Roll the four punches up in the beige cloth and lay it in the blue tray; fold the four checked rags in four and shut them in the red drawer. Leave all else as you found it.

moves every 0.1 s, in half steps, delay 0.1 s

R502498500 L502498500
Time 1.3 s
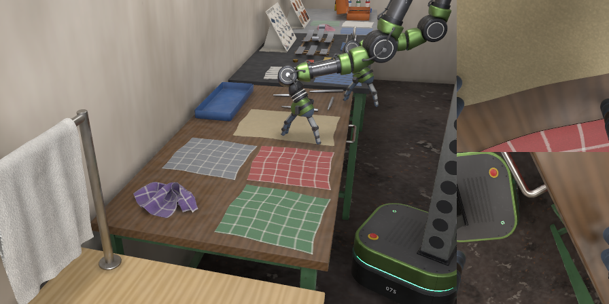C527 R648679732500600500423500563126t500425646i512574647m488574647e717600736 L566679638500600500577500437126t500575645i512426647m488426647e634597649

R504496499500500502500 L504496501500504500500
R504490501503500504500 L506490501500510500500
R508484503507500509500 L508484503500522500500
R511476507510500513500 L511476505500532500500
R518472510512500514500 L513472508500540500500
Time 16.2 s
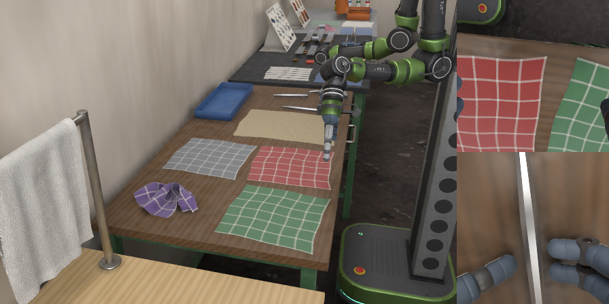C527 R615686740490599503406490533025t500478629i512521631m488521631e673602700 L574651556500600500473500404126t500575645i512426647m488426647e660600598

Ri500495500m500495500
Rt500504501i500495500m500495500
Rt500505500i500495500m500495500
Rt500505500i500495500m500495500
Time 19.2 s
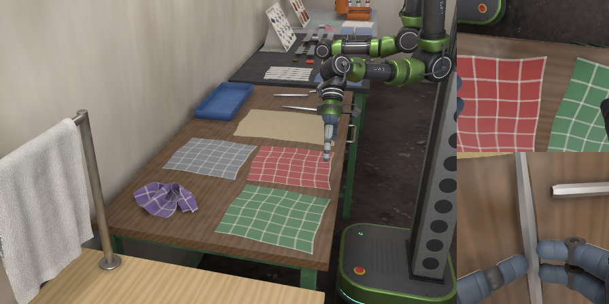C527 R607676726483598506407482532006t500488628i512511630m488511630e679602697 L573651556500600500473500404126t500575645i512426647m488426647e660600598

hold
hold
hold
R492498486501500502500
R479498471501500504500
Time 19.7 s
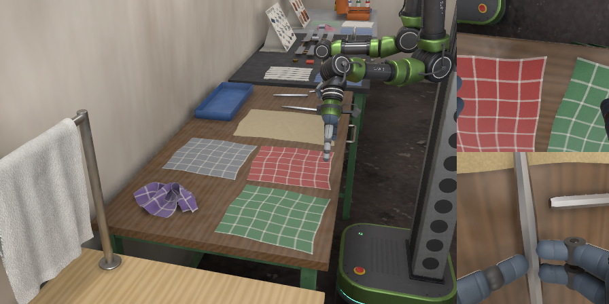C527 R606676724483598505407482532006t500488628i512511630m488511630e679602697 L573651556500600500473500404126t500575645i512426647m488426647e660600598

R460498447502498506500t500505498i500493496
R446498428502498508500
R438498414502498508500
R432498407502498508500
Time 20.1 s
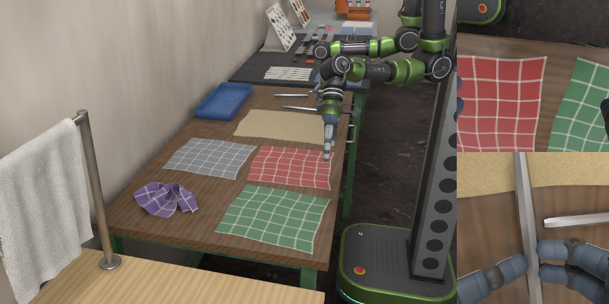C527 R602676718481598506407480531007t500488628i512511630m488511630e678602698 L573651556500600500473500404126t500575645i512426647m488426647e660600598

R429498402499498502500
R427500396497498497500
R423500389496498493500
R421502383495498489500
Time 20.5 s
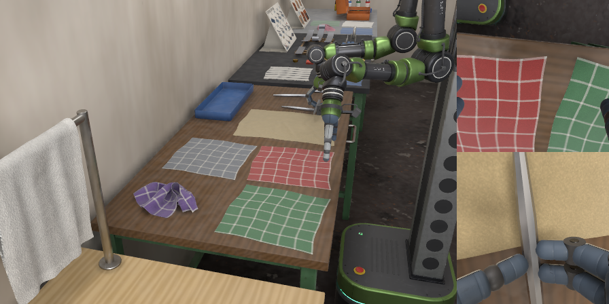C527 R589676702479598507407478530007t500488628i512511630m488511630e667602700 L573651556500600500473500404126t500575645i512426647m488426647e660600598

R424504386497496488500
R430506393494496487500
R443506410494496487500
R455508430494498487500
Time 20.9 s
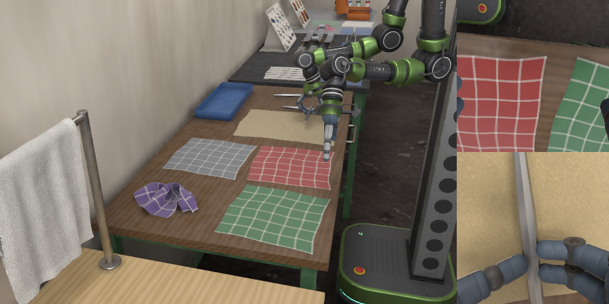C527 R579677687485599505406484529007t500488628i512511630m488511630e655600698 L573651556500600500473500404126t500575645i512426647m488426647e661600598

R469512450494498487500
R479516469496500487500
R486524481496500487500
R490528488496500487500
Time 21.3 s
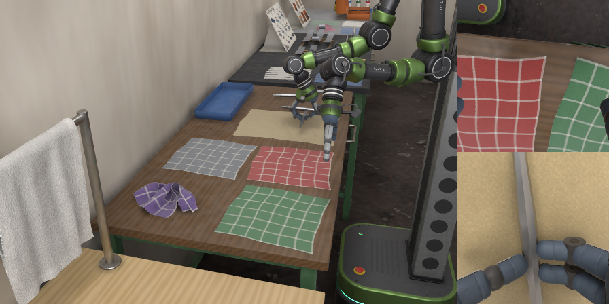C527 R573679678492600503404491528007t500488628i512511630m488511630e642596694 L573651556500600500473500404126t500575645i512426647m488426647e661600598

R496526493495500489500
R499522496495500491500
hold
R502506499
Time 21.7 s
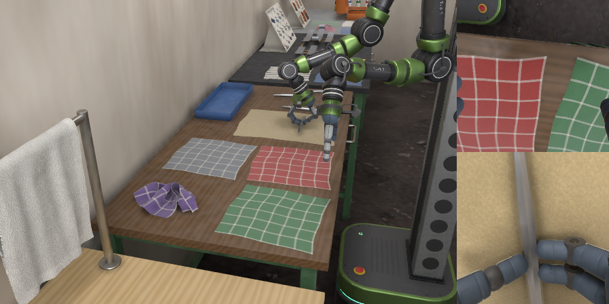C527 R572684676498600501404498528007t500488628i512511630m488511630e634593693 L573651556500600500473500404126t500575645i512426647m488426647e661600598

R504500501499500498500
R502498501
hold
hold
